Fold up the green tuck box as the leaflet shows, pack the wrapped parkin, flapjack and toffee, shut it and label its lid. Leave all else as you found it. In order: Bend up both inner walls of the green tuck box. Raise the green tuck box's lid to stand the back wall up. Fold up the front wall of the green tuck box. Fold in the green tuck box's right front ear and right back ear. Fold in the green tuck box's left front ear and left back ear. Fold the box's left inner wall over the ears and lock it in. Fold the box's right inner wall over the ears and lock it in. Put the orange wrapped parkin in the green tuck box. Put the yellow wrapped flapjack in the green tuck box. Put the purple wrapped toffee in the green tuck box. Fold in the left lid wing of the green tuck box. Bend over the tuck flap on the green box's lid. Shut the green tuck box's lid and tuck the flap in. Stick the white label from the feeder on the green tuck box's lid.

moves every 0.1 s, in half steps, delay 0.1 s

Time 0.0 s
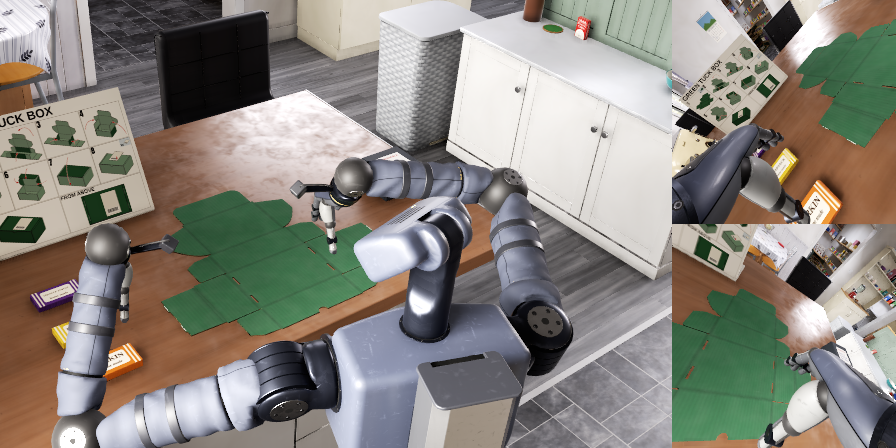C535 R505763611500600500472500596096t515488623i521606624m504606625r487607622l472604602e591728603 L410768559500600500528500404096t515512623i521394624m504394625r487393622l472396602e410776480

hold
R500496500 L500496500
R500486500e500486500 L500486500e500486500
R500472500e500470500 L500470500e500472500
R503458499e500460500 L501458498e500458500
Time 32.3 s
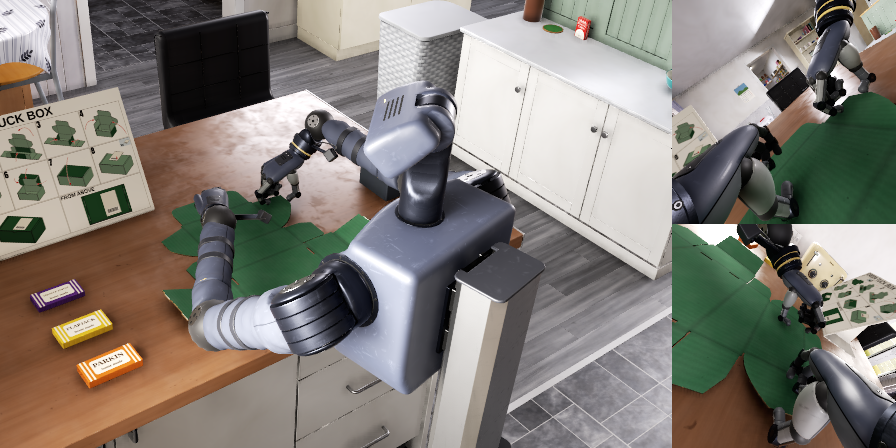C535 R476797688497600498411497454027t516516608i517574607m506543574r490540566l479539560e555754651 L443797667489587548518549415025t515481606i517426607m506457574r490460566l479461560e455770544

R476476485501500496500t503505497
R475478482501500498500t503505497
R478490484 Lt506501500
R484502490t503504498
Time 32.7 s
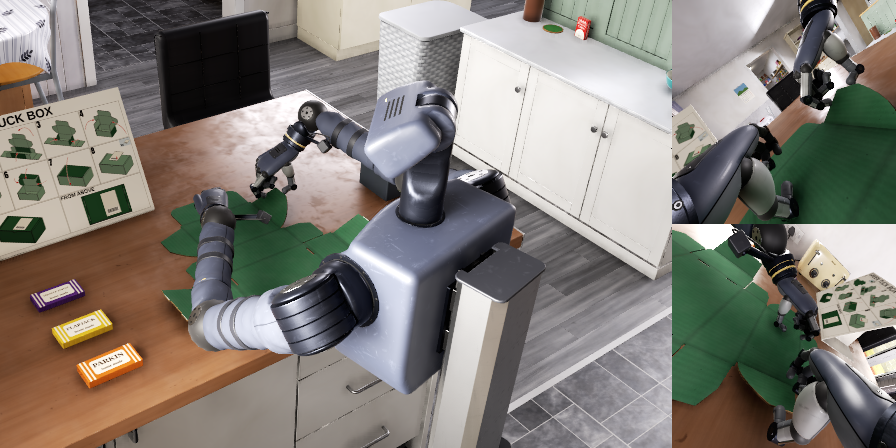C535 R474791686500600500411500454025t517519606i517574607m506543574r490540566l479539560e554752652 L442797667489587548518549415025t515481606i517426607m506457574r490460566l479461560e455770544

L501518503
Lt507502500
hold
R490512492
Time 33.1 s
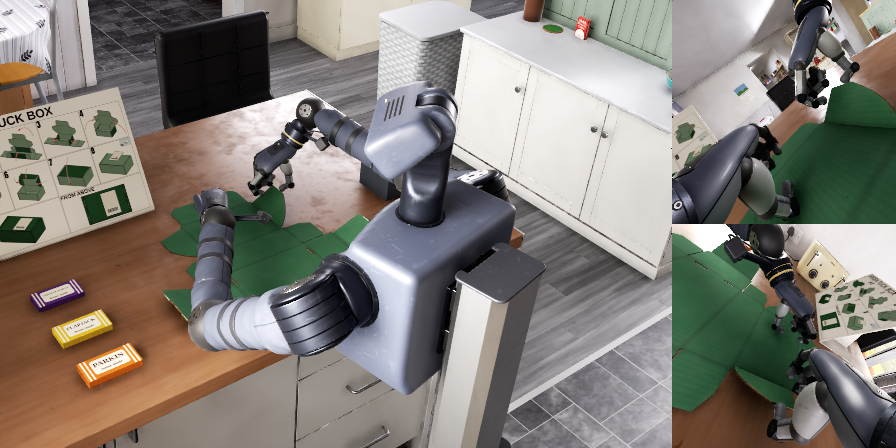C535 R473790686500600500411500454023t517521605i517574607m506543574r490540566l479539560e553752652 L442797667489587548517549415024t516480606i517426607m506457574r490460566l479461560e455770544

R483506488 Lt505502501
R478502484
R478502484t502501500
R484508490t503500500
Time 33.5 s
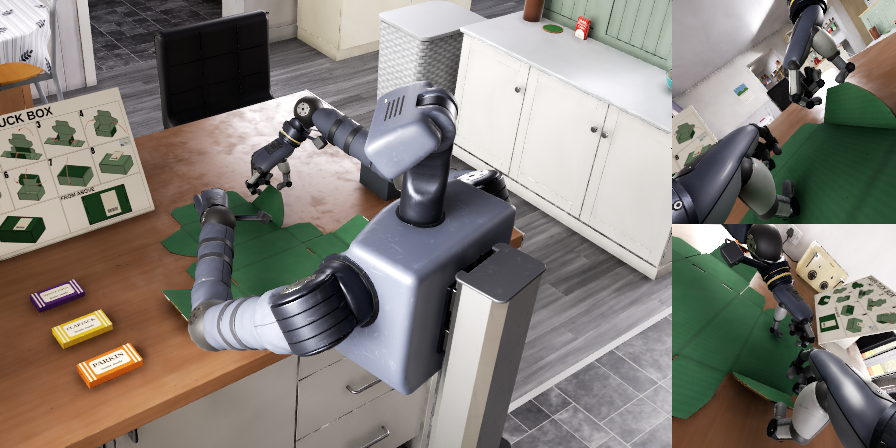C535 R471788684499600501411500454022t517522605i517574607m506543574r490540566l479539560e552752652 L443797667489587548518549415024t516480606i517426607m506457574r490460566l479461560e455770544

R502504505496504505500t503499501
R523498519492510510500 L502516501e499504496
R540488530493514512500t502499501 L507506488t504502500e488508481
R550480533494516511500t498499501 L515490471e486518467
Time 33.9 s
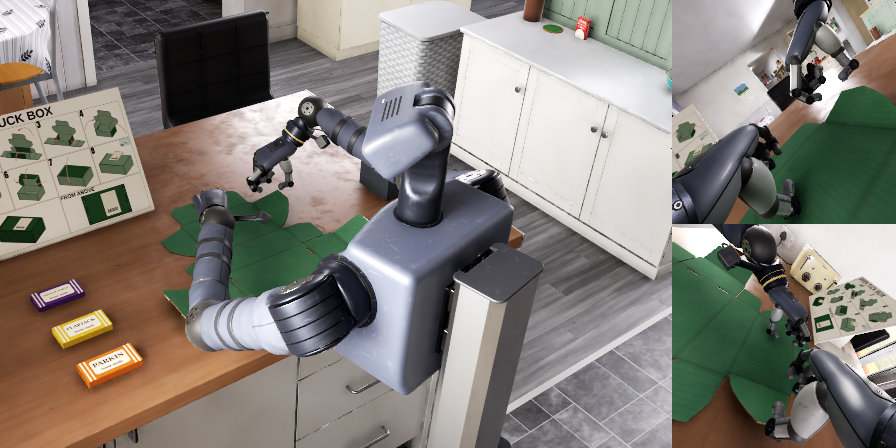C535 R475787687494600497409493460023t520521606i517574607m506543574r490540566l479539560e558753652 L442797666490587548518549415023t518479606i517426607m506457574r490460566l479461560e453770542

R554480528497518508500t497499501 L521472454e487526455
R554478522498520506500t497499500 L522454444t499502500e484522451
R553482519499520504500t498499500 L523450438t497499500
R549484518499518502500 L521452442t496499500
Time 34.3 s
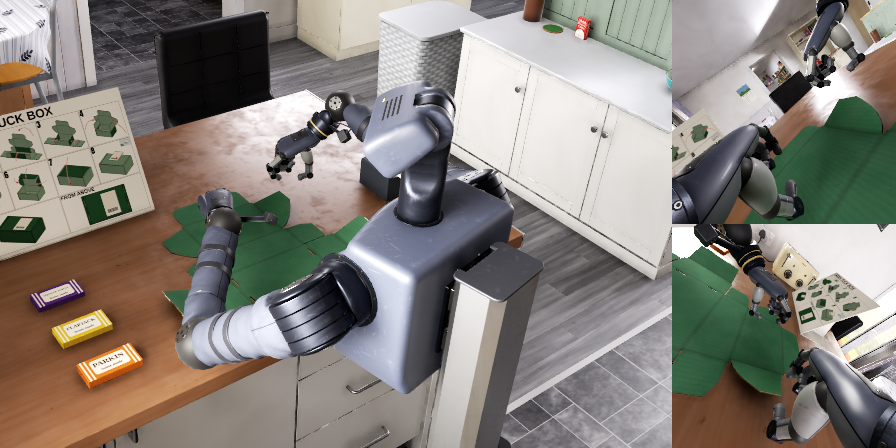C535 R486783693489599497404488473024t517519606i517574607m506543574r490540566l479539560e571755653 L447789655489587549519550415026t519482606i517426607m506457574r490460566l479461560e449775532

R531492514499512502500 L514470462
R512498507 L507490488
hold
hold
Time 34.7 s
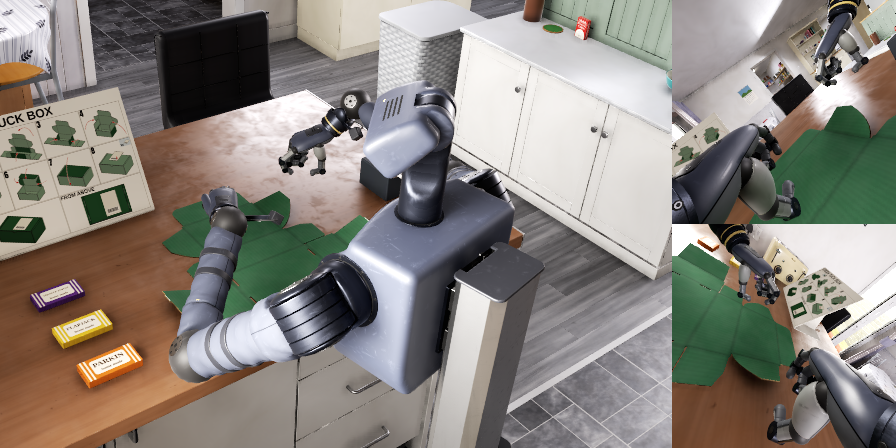C535 R491781695488599497403487479025t517519606i517574607m506543574r490540566l479539560e575755653 L449785650489587549519550415025t516481607i517426607m506457574r490460566l479461560e448776529

hold
L501498498
R501500498t502502501i499502502m500500501
Rt520512504i499517507m499501515r500500502l500500501
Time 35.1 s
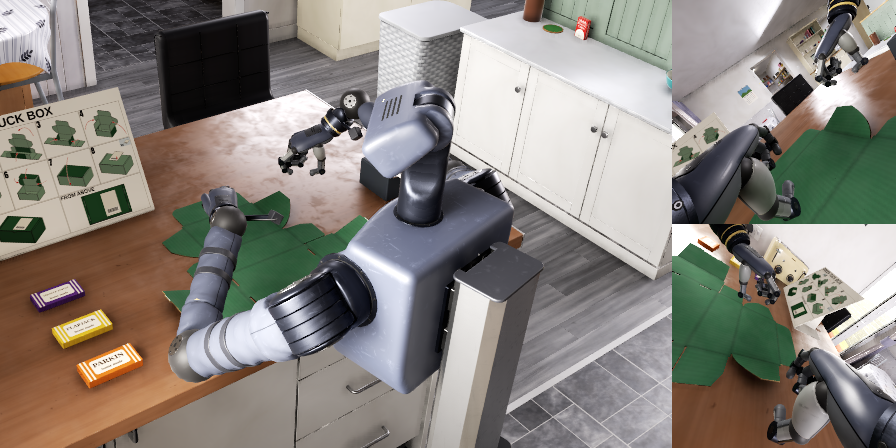C535 R490781695488599497403488478025t517519606i516575608m506543574r490540566l479539560e575755653 L449785650489587549518550415025t516481607i517426607m506457574r490460566l479461560e448776529

Rt541531499i501538508m498524543r499505528l500499511
Rt548550486i507556494m497575546r495542553l493517538
Rt530561471i508550483m499606511r493595534l484557540
Rt501557466i509529483m500585484r494598502l478581513
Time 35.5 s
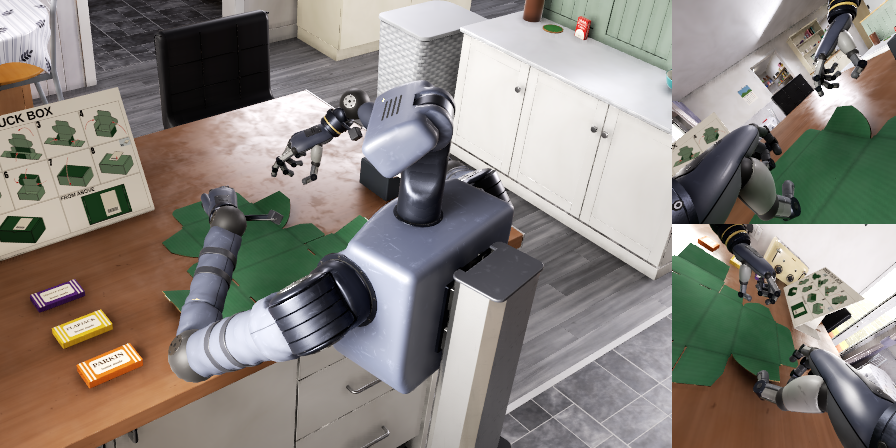C535 R490782695488599497403488478041t570566597i521632607m503612626r486581620l473555598e575755653 L449785650489587549518550415025t516481607i517426607m506457574r490460566l479461560e448776529

Rt491536476l485565489
Rt488517489i503503496l494531482
Rt492506498m500503497r500506494l501509491
Rt525478505l502503498 L500500500
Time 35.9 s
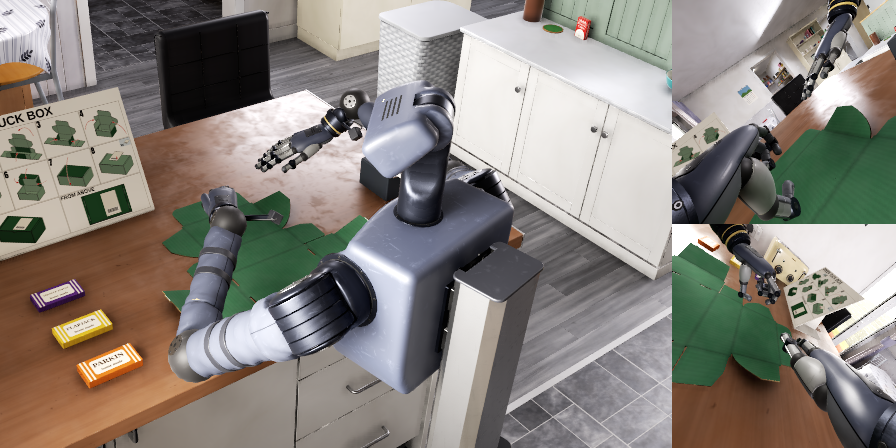C535 R490782695488599497403488478030t559603574i526643597m504653603r483644599l458621587e575755653 L449785650489587549518550415025t516481607i517426607m506457574r490460566l479461560e448776529

Rt532479495l502502498
Rt532478492
Rt525479487
Rt520479489
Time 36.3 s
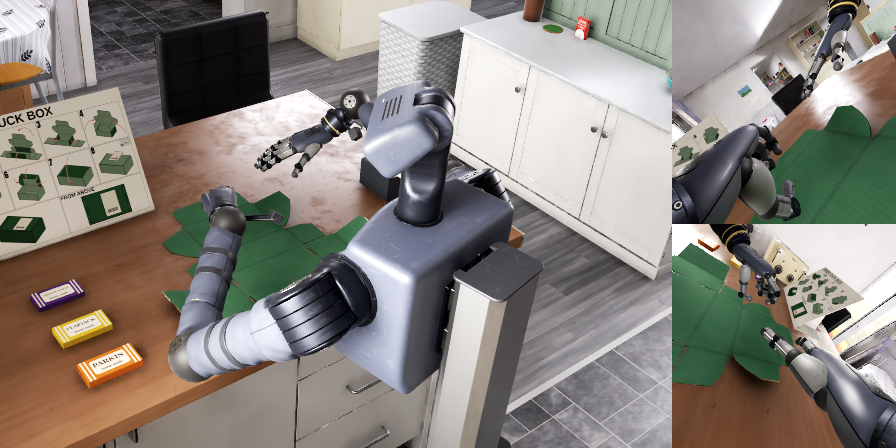C535 R490782695488599497403488478055t595578568i526643597m504654602r483645597l460622585e575755653 L449785650489587549518550415025t516481607i517426607m506457574r490460566l479461560e448776529

Rt517478490
Rt514476490
Rt512475489
Rt510474488
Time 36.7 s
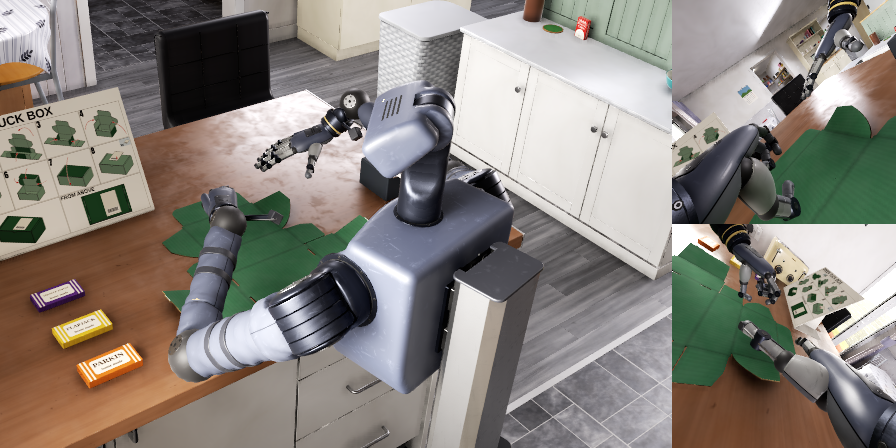C535 R490782695488599497403488478084t615549555i526643597m504654602r483645597l460623585e575755653 L449785650489587549518550415025t516481607i517426607m506457574r490460566l479461560e448776529

Rt508473487
Rt505472487
Rt502471486
Rt499476488
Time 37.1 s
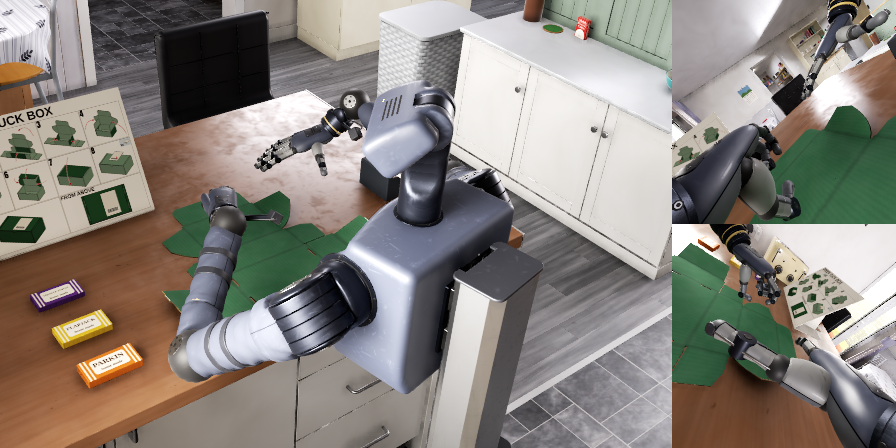C535 R490782695488599497403488478096t623516540i526643597m504654602r483645597l460623585e575755653 L449785650489587549518550415025t516481607i517426607m506457574r490460566l479461560e448776529

Rt499485492
hold
R500500500
hold
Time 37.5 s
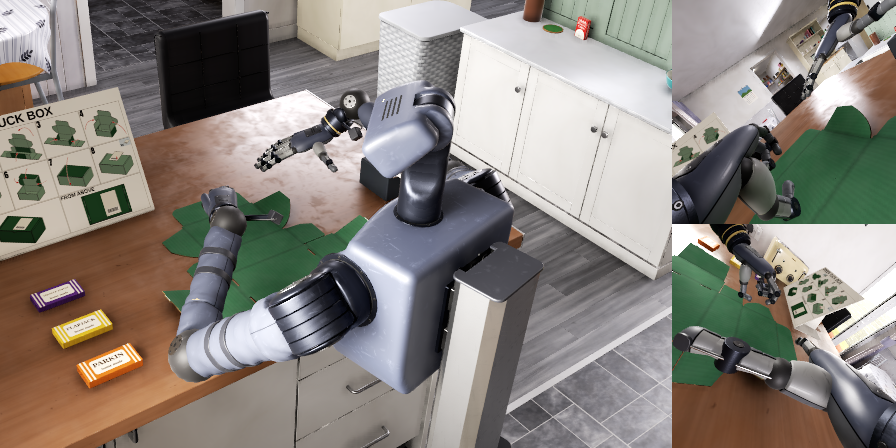C535 R490782695488599497403488478096t623503533i526643597m504654602r483645597l460623585e575755653 L449785650489587549518550415025t516481607i517426607m506457574r490460566l479461560e448776529

hold
R500500500 Lt503498501i500497502m500500501
Lt523487504i499483507m500499515r500500502
Lt543467498i501462507m498476543r498494531l500501511
Lt547448484i507444494m497425546r494454554l493482538
Lt527438470i510453486m499395512r490406534l484440540
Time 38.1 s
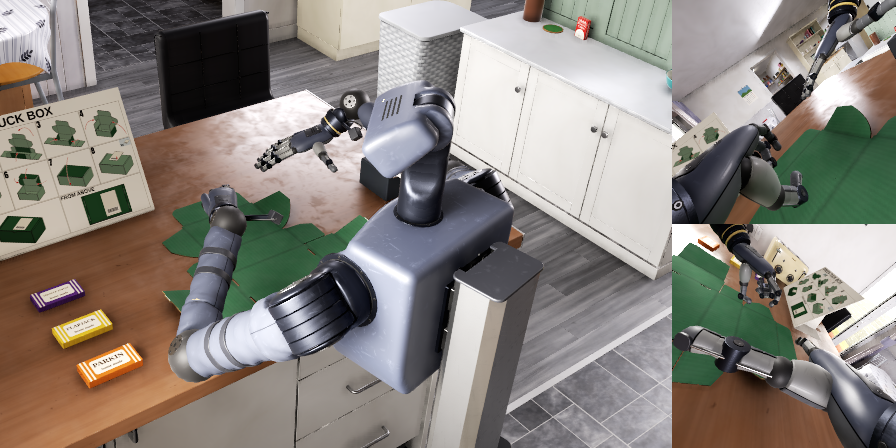C535 R490782695488599497403488478096t622503533i526643597m504654602r483645597l460623585e575755653 L449785650489587549518550415024t549462610i516398616m505447606r492459585l479462567e448776529

Lt502445466m501415484r493406503l479421515
Lt489466477i505491492r498440478l486438490
Lt486484491i502494494m500489490r502480484l496474486
Lt490495499m500497497r502493493l501492493
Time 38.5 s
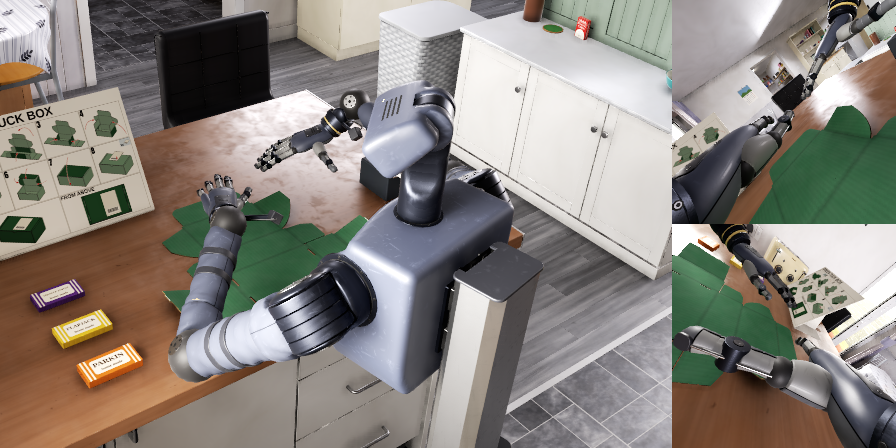C535 R490782695488599497403488478096t622503533i526643597m504654602r483645597l460623585e575755653 L449785650489587549518550415030t563399574i526360601m504348604r480360602l459385592e448776529

R498502512501508503500e508496501 L516504487498500499500r502497497l501495495
R496506535506524506500 L549514458492502497500t497499501l500495495
R496508552511536510500 L576522436488502498500
R497508554515540512500 L587524430487504500500
